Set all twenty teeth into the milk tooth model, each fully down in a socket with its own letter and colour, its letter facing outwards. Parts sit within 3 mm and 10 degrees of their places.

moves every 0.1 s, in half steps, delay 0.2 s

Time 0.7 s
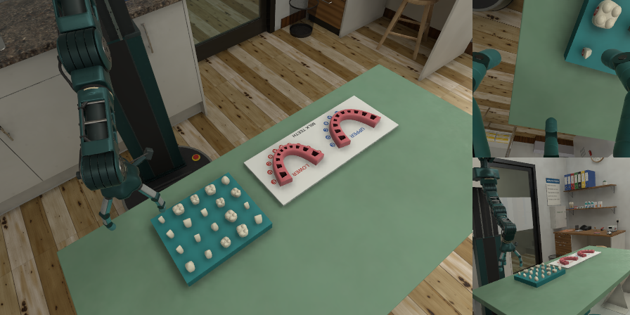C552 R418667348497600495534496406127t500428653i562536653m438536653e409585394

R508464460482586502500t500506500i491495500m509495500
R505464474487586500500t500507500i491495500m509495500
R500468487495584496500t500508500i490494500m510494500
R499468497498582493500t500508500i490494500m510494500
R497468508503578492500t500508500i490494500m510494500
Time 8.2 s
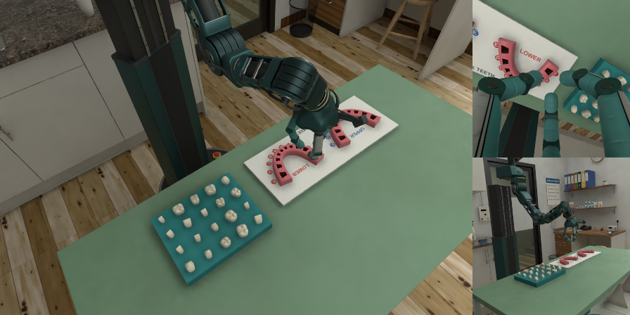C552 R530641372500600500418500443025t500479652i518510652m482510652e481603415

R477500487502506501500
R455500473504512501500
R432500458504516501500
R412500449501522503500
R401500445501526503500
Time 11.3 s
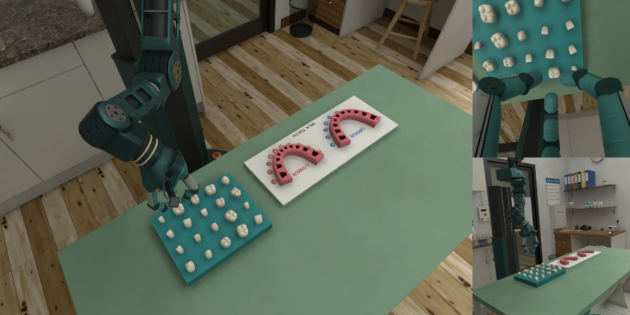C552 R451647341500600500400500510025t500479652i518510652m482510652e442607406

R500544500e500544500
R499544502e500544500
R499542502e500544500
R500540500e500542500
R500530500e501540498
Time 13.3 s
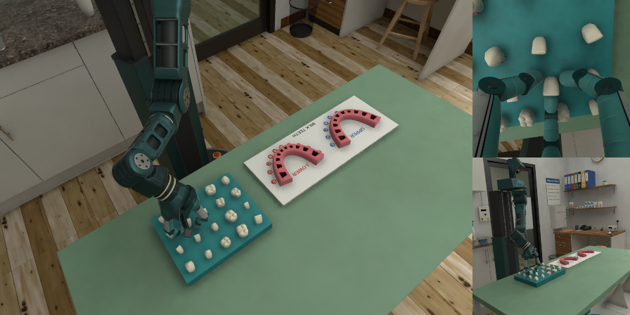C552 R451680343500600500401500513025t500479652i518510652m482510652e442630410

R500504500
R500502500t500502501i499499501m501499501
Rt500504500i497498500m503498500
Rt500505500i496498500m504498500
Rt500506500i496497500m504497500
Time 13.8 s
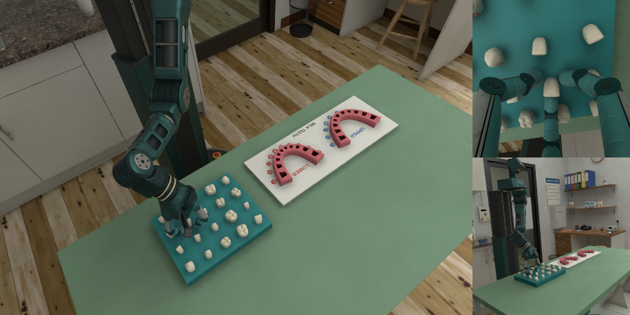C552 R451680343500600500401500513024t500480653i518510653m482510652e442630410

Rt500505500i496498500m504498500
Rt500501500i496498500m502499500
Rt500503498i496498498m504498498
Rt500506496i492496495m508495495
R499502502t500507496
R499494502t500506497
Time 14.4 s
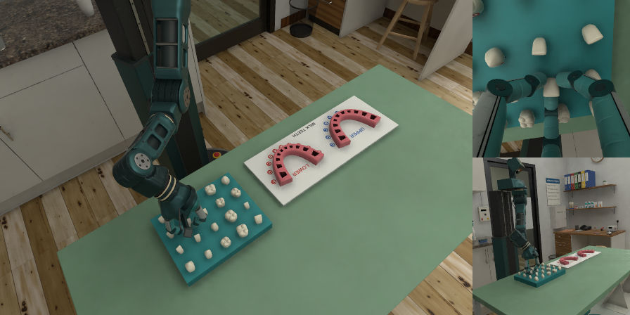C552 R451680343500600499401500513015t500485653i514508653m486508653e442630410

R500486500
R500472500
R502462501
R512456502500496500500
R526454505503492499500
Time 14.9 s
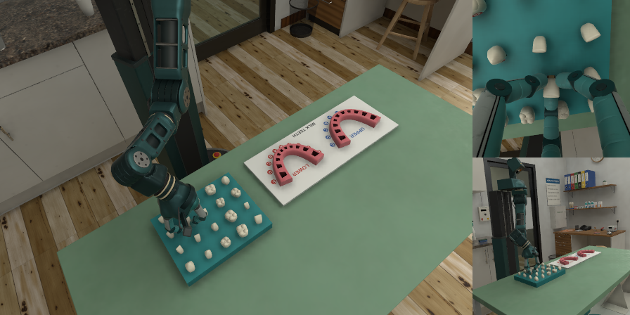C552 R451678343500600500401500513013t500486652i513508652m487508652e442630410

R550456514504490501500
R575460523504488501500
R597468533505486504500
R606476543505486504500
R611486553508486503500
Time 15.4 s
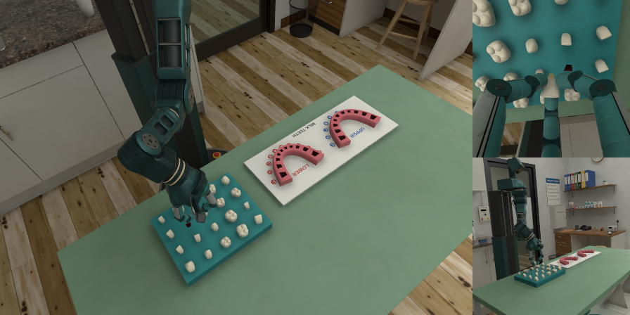C552 R461666346499600501400499506013t500486652i513508652m487508652e447629409

R610496561508486503500
R606500566506486502500
R604500570503488503500
R604500572503488503500
R603500574502488501500
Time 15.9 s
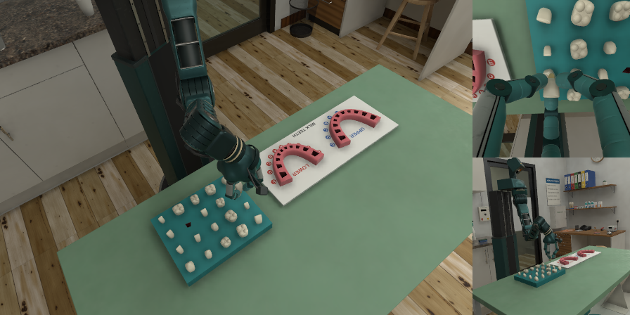C552 R489663360495600506400496493013t500486652i513508652m487508652e461632414

R599500574502488501500
R598500576500488500500
R595500577499490497500
R594500581499490497500
R591500584499490497500
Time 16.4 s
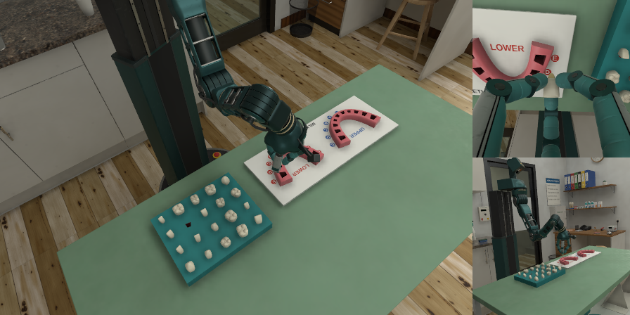C552 R516663379492600506402493482013t500486652i513508652m487508652e473635423

R587500587499490497500
R585500588499492497500
R582500590498494495500
R580500591498494495500
R577500594498492493500
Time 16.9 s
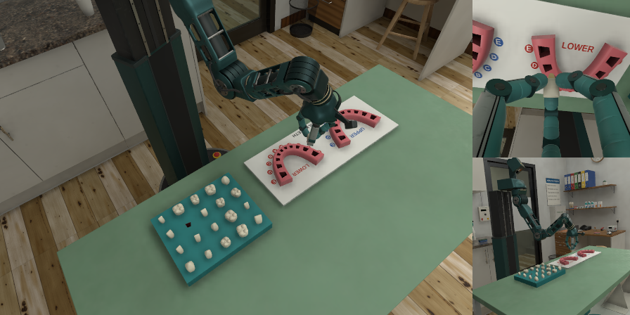C552 R540663402493600504404494474013t500486652i513508652m487508652e483636434

R571498596498492493500
R564500598498494493500
R552506585498496493500
R539512567
R526516546499498497500
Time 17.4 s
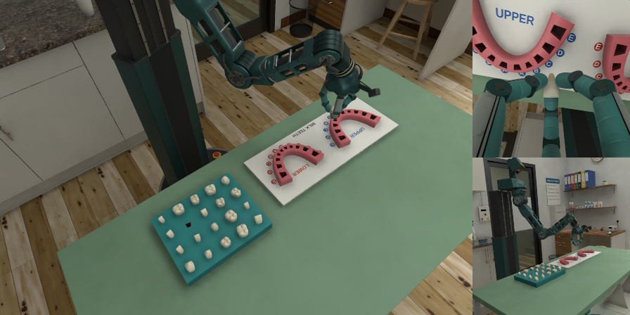C552 R560663427498600501405498468013t500486652i513508652m487508652e491636445

R516514525
R509510512
hold
hold
hold
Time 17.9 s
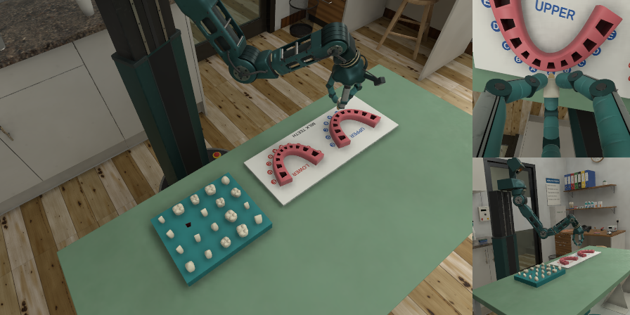C552 R566666438500600500406500467013t500486652i513508652m487508652e493636450

R501512498500502500500
R503524497500504500500
R503530499500504500500
R501530498
R498530499
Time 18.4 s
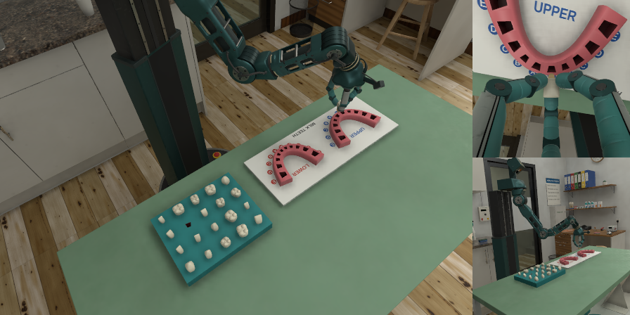C552 R567669438500600500405500469013t500486652i513508652m487508652e492637450

R500526500
R500524500
R500520500
R500516500
R500510500
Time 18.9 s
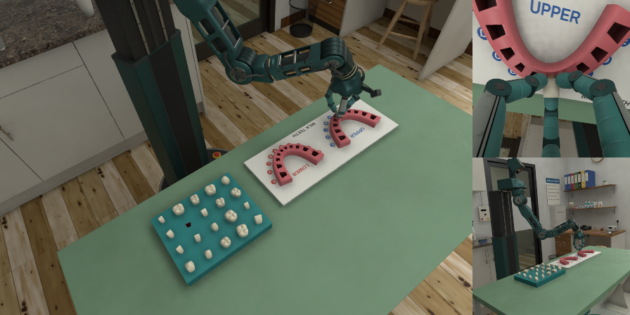C552 R567677438500600500405500469013t500486652i513508652m487508652e490638451

R500506500
hold
hold
Rt500503499i496498498m504497498
Rt500501500i499500500m500500501
Rt500499500i501500500m499500500
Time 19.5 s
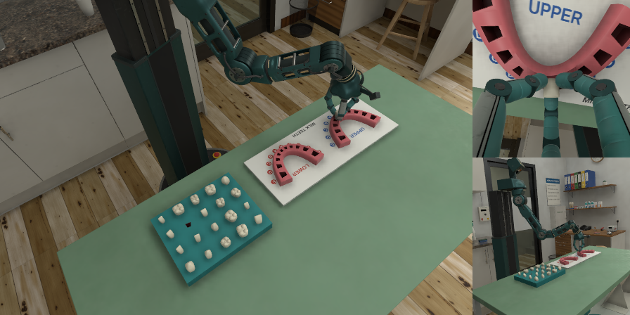C552 R567678438500600500405500469013t500486652i513508652m487508652e489638451

Rt500498500i501501500m499501500
Rt500497500i502501500m498501500
Rt500497500i503502500m498501500
Rt500497500
Rt500497500i503502500
hold
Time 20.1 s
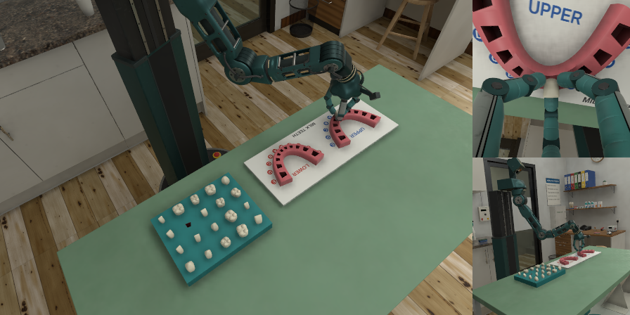C552 R567679438500600500405500469020t500482652i516509652m484510652e489638451

hold
R500496500t500495501i504503501m497502500
R500488500t500494501i505503501
R501476498t500496501i503502501
R501466498t500499500i500500501
R498464495t500501500
R492464487501502498500
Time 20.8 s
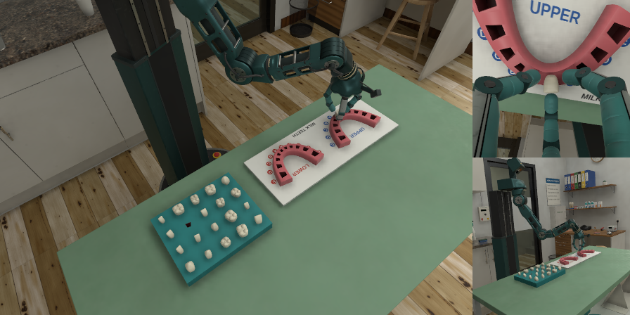C552 R567676438500600500405500469031t500476652i521512652m481511652e490638451

R481468465501504498500i498499499m501500500
R468470442502508501500t500504499i494497498m505497498
R451478423503514503500t500502500i498499500m502499500
R435488410503518503500t500502499i498499499m502499499
R423498408502518505500t500504499i494497498m505497498
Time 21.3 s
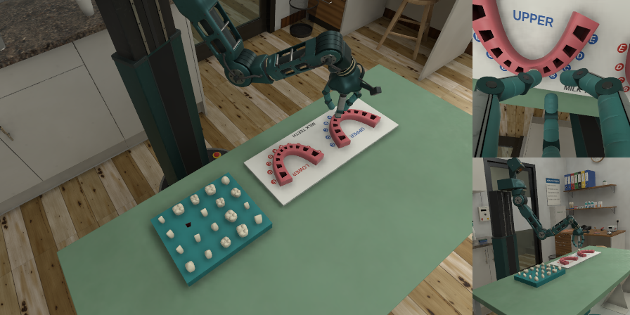C552 R563667431501600500404501472027t500478652i518511652m482511652e490637448

R418500409502518507500t500501500i499499500m501500500
R416500410502520507500t500503499i496498498m504498498
R415500412502522505500t500498501i504502502m497502502
R412500415501522503500
R411500417499522502500
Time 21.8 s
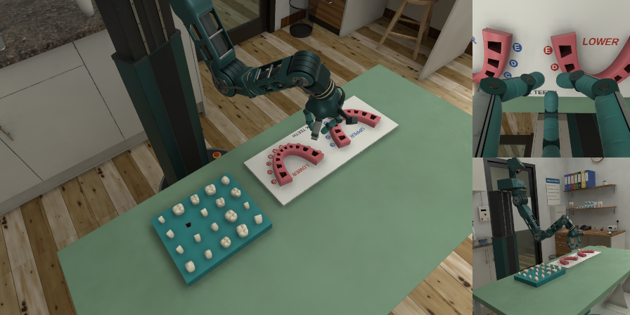C552 R543666407498600503401498489018t500481651i514508651m485508651e481639439

R409500418499522502500i501501500
R408500420499524502500
R407500423499524502500
R403500427499524502500
R403500428497524501500
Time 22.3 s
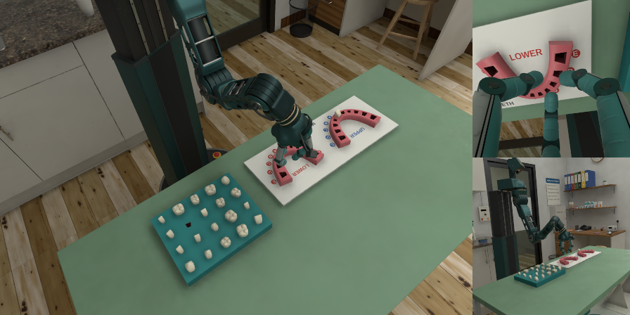C552 R517666383498600505401497512024t500480652i517510652m483510653e471640431

R399500431496526501500
R398500435496526501500
R395500438496524501500
R395500443496524501500
R394500447496524499500
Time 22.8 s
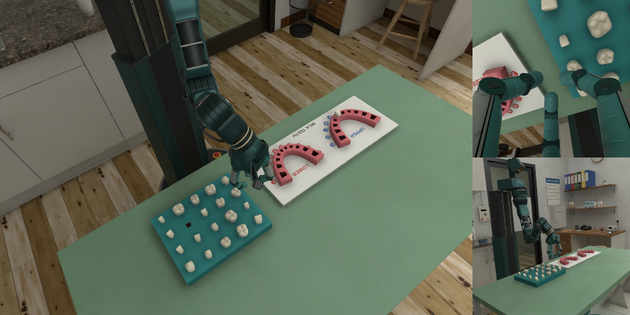C552 R490666364499600503406498535024t500480652i517510652m483510653e461639425

R401502456496522499500
R416508467496520501500
R439512476496514501500
R461514486497510501500
R481512493499506502500
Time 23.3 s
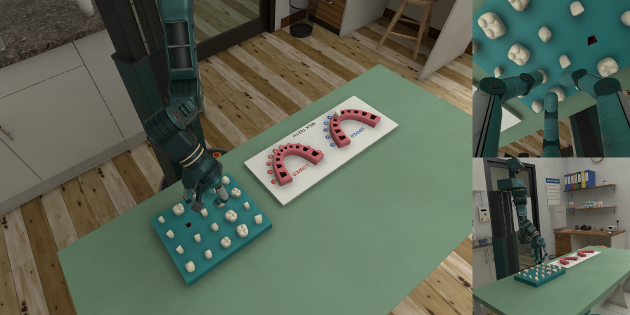C552 R465667352500600500415500552024t500480652i517510652m483510653e450638421

R494506498
hold
R500500500
hold
R500508500500502500500
R500520500
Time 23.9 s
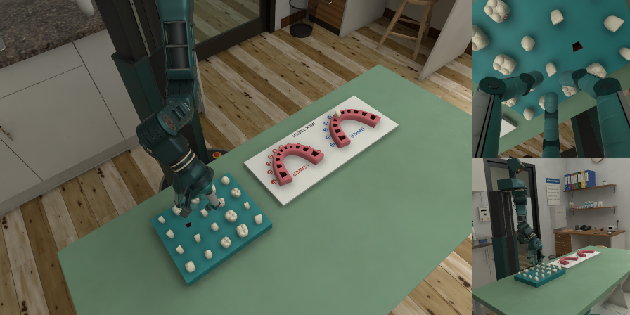C552 R461669351500600500417500555024t500480652i517510652m483510653e448638421

R500532500500502500500
R500538500500502500500
R500538500
R500534500
R502526501
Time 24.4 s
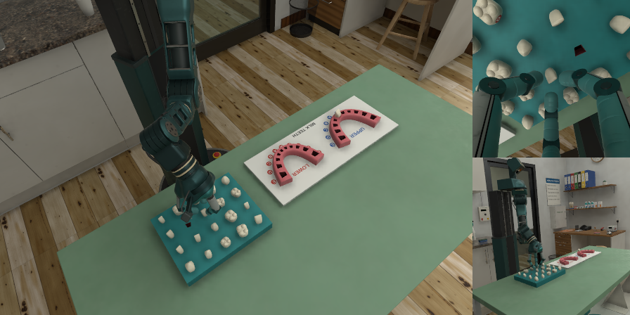C552 R461675351500600500418500557024t500480652i517510652m483510653e448639423

R502516501
R500508500t500505500i496498500m504497500
hold
Rt500505500i496498500
R500504500t500505500i496498500m504498500
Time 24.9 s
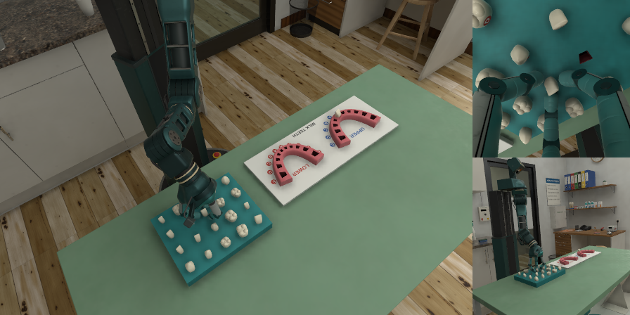C552 R461680351500600500418500557024t500480652i517510652m483510652e448640424

Rt500501500i496498500m504498500
Rt500501499i499499499m502499499
Rt500504498i495497497m506497497
Rt500507496i492495495m508495495
R500500500t500507497
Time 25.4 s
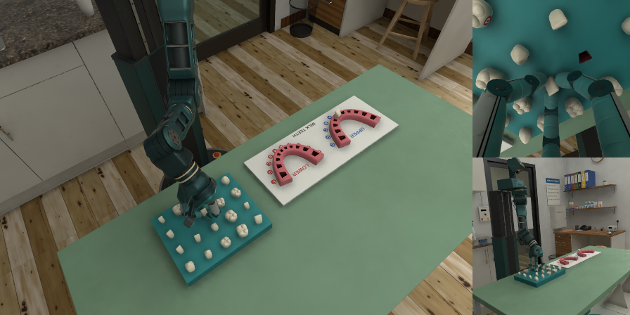C552 R461680351500600500418500557014t500485653i513508653m487507653e448640425

R500492500i493496496m507496496
R500478500
R500466500
R506460502500498500500
R517456506498496499500
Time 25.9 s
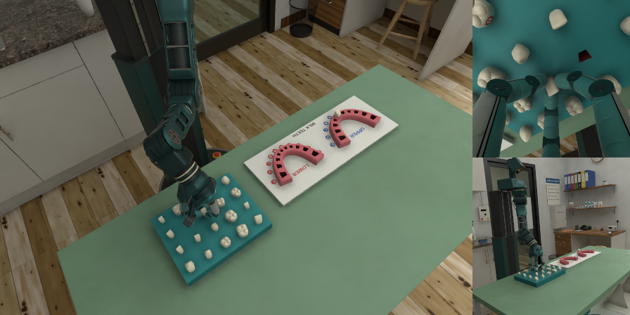C552 R461679351500600500418500557012t500486652i512507652m488507652e448640424

R540454512498492499500
R566456522500488500500
R590462533502484501500
R605470545504482501500
R612480556506480502500
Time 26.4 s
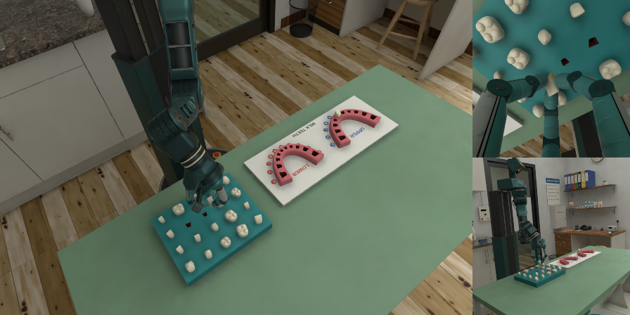C552 R469667353500600499415501552012t500486652i512507652m488507652e451639423

R612492566508482503500
R610498572508482503500
R605500574506482502500
R604500576504482501500
R604500578502482501500
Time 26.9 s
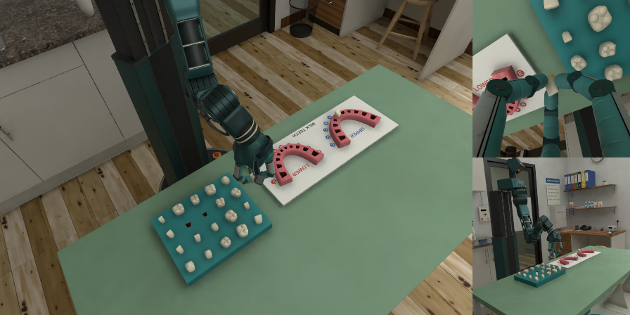C552 R498663369497600503407496537012t500486652i512507652m488507652e463639426

R601500579503482499500
R600500581501484498500
R597500584501484498500
R596500586499484497500
R593500589499484496500
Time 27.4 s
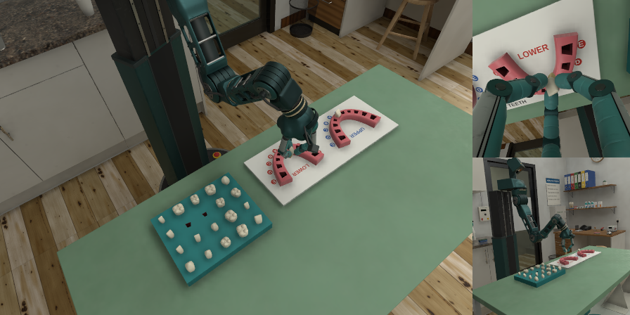C552 R525663390496600504402495521012t500486652i512507652m488507652e475640434

R590500592498484495500
R584500597498484495500
R581500600498486495500
R570502594498488495500
R556508580499490496500
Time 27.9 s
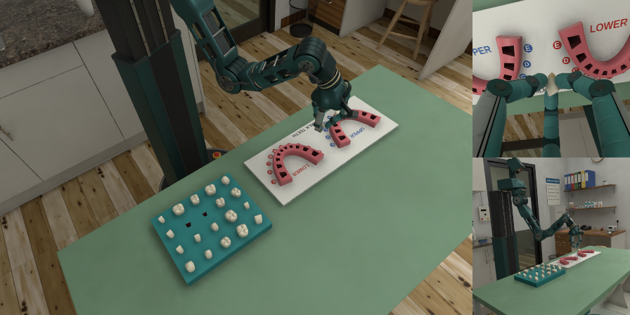C552 R547663411497600502400497508012t500486652i512507652m488507652e485639443

R538514559499492497500
R525516537
R514512520501498498500
R506506506501498498500
R500502500
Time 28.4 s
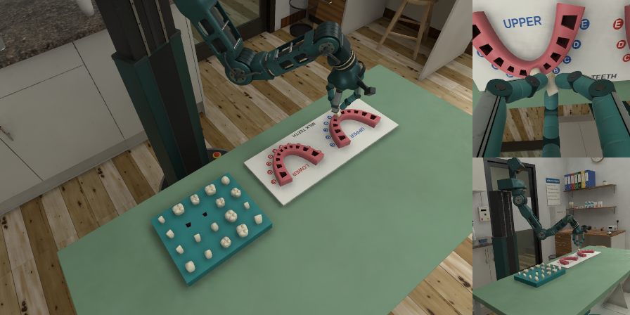C552 R563665432499600500400499499012t500486652i512507652m488507652e490638450

hold
hold
R500512500500498500500
R502524501i494496497m507495496
R502532501500498500500
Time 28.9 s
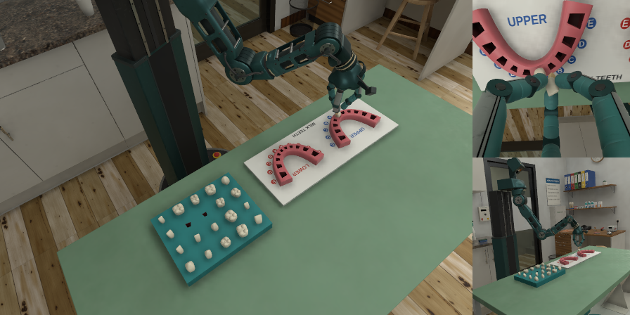C552 R564666433500600500400500498012t500486652i512507652m488507652e490638451

R500530500i494496497m507495496
R500528500i494496497m506495496
R501526498i494496497m506495496
R498524499i494496497m506495496
R498522499i494495497m506495497
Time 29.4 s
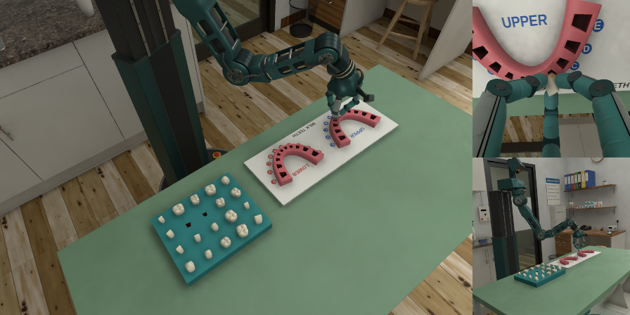C552 R564673433500600500400500496012t500486652i512507652m488507652e487639451

R498516499i494495497m506495497
R500510500i494495497m506495497
R500504500i494495497m507495496
R500502500i494495497m507495496
Ri494495497m507495496
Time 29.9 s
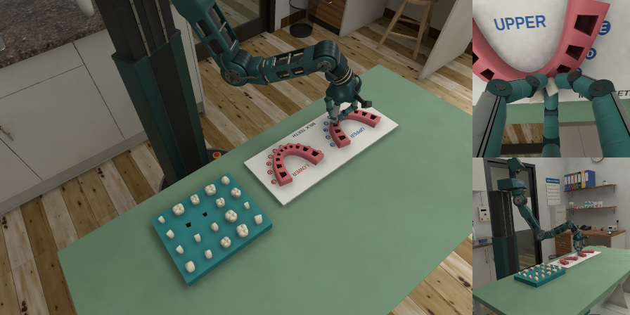C552 R564678433500600500400500496012t500486652i512507652m488507652e486640452

Ri494495497m507495497
Rt500504498i496497498m505496498
Rt500502499i498499499m502499499
Rt500499500i501500500m499500500
Rt500499500i501501500m499501500
Rt500498500i502501500m498501500
Rt500497500i502501500m498501500
Rt500497500i503502500m497502500
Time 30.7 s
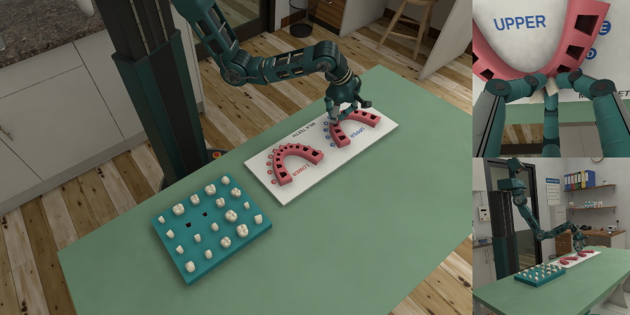C552 R564678433500600500400500496014t500485652i513508652m487508652e486640452

Rt500497500
R500500500t500496500i504502500m496502500
R500492500t500494501i505503501m494503501
R500482500t500494501i505503501
R501472498t500498501i502501501m498501501
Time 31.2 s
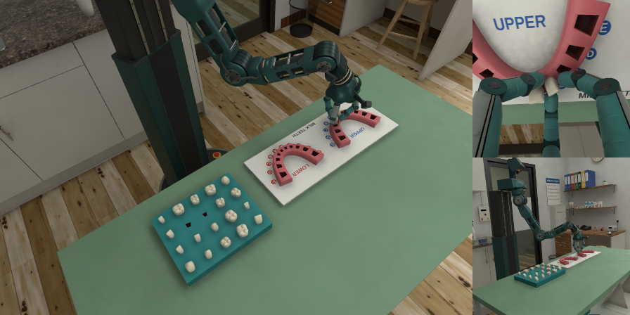C552 R564679433500600500400500496021t500481652i516509651m484509652e486640452

R499466497
R493464489t500501500m501499500
R482466479501500498500m500500499
R463468455503502499500
R443474435504504501500
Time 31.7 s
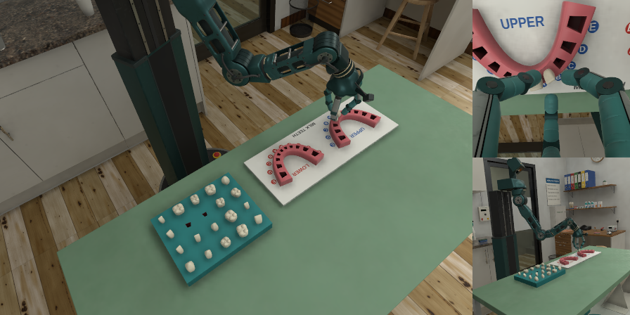C552 R563671432501600500400501496029t500477653i520511653m480511653e487639451

R421484420503506503500m500500501
R404494414502508505500
R395498415502508505500
R393500421502508505500
R391500424502508505500
